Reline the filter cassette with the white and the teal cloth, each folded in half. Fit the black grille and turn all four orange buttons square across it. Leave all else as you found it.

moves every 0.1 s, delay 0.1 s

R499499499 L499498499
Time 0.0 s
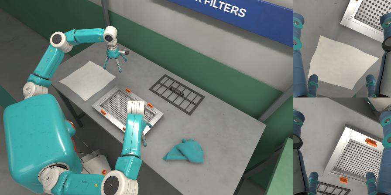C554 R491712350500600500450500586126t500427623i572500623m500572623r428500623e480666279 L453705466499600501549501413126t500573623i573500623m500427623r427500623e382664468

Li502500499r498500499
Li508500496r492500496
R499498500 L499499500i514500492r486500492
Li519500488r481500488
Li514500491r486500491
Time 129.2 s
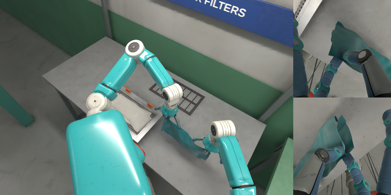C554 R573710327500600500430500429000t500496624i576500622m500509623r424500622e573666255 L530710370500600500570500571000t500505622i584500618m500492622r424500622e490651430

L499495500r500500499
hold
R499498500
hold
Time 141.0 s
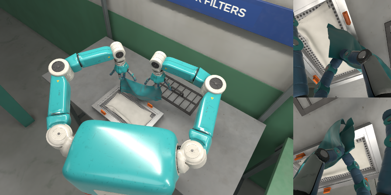C554 R519709424504600508463509408000t500496624i576500622m500509623r424500622e579663382 L470709445504600507537492593000t500505622i584500618m500492622r425500622e404661406

R506500504502518500500 L513500539503518499500
R504502502502517499500 L511501537503518500500
R499508495502514499500 L504508525503515500500
R492515488502510500500 L497515509503510500500
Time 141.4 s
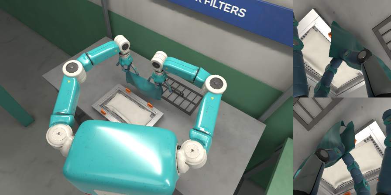C554 R521710425507599509443511419000t500496624i576500622m500509623r424500622e579663382 L475710459506599508557490582000t500505622i584500618m500492622r425500622e415664407

R486519483501505500500 L488519494502505499500
R483520480 L484519484501502500500
R482518478 L482518478
R481517476499500499500 L481517475500500501500
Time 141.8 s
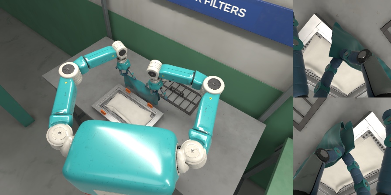C554 R515719418508599509438512423000t500496624i576500622m500509623r424500622e578666383 L469719456507599510563488577000t500505622i584500618m500492622r425500622e409668408

R479516474498500499500 L479516474
R478516474 L479516473500500501500e470499494
R479516474498500500500 L479516473500499502500e474500494
R480516475497500500500 L480516474500499503500e477502494
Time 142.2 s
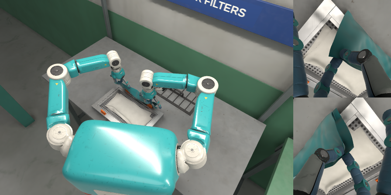C554 R506727407509599507438511423000t500496624i576500622m500509623r424500622e573669385 L460726446506599510563488577000t500505622i584500618m500492622r425500622e394669406

R480517476496500501500 L480517476498500504500
R481518477495500501500 L481518477497500505500
R482519478494501502500 L483519477496500506500
R483520479493501503500 L484520478496500507500
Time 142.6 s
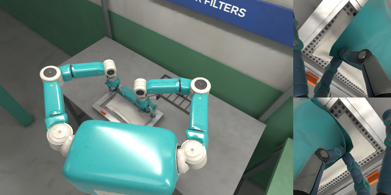C554 R498735397508600501438506422000t500496624i576500622m500509623r424500622e566674388 L452735435499600508563494578000t500505622i584500618m500492622r425500622e386670404

R484520480492500503500 L485519480496500507500
R485519482493500502500 L485518481496500507500
R486518483494500502500 L486518483497500506500
R488517485494500501500 L488517484498500506500
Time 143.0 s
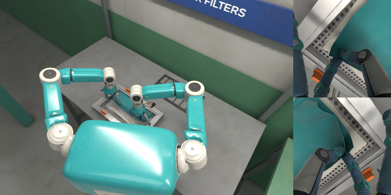C554 R491744389504599490437495422000t500496624i576500622m500509623r424500622e561681389 L445743427489599502563505578000t500505622i584500618m500492622r425500622e383673403

R490515487494500501500 L490515486498499505500
R491513489496500501500 L492513488498500505500
R494507493498500500500 L495507493499500503500
R498501497499500500500 L498501497
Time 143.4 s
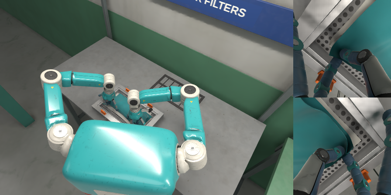C554 R487751383503598483437488423000t500496624i576500622m500509623r424500622e557688390 L441750422482598500562512578000t500505622i584500618m500492622r425500622e383676403

hold
hold
hold
hold
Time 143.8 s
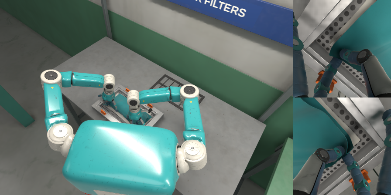C554 R486751383503598482437488423000t500496624i576500622m500509623r424500622e557688390 L440750421482598500562512578000t500505622i584500618m500492622r425500622e383676403

Lt500489493m500518489
Rt500507494i505500498m500487491r495500497 Lt500495496i504500497m500511493r494500497
Rt500492499i514500492m500502498r488500493 Lt500509500i507500495m500496499r488500494
Rt500482500i515500490m500513500r485500491 Lt500518501i512500491m500486501r484500491
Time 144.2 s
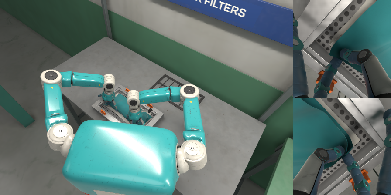C554 R486751383503598482437488423000t500495623i578500621m500509623r422500621e557688390 L440750422482598499562512578000t500505622i585500618m500492622r422500621e383676403

Rt500481500i514500490m500516501r485500490 Lt500519502m500483502
Rr489500492 Lt500512501m500487502r491500493
Rt500495500m500507501 Lt500504500i503500497m500494501
Ri503500498m500502500 Li503500497m500498500
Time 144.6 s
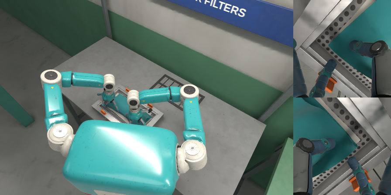C554 R486751383503598482437488423033t500476623i594500610m500523623r405500610e557688390 L440750422482598499562512578033t500524623i594500611m500477623r408500612e383676403

R500498499i502500498 L500497499i503500497r497500497
R500490499 L500490499
R500480499 L500480499r497500497
R501474501501500500500 L500473499
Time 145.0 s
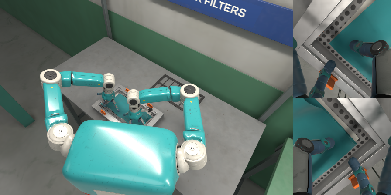C554 R487748383503598482437488423034t500476623i594500610m500523623r404500608e557688390 L440748421482598499562512578034t500524623i594500611m500476623r407500612e383675403

R504474504502501500500i502500498 L500470499
R511479510505502500500i502500498 L501472499
R516487516507502501500i502500498 L501476499
R519492520508502502500i502500498 L500480499
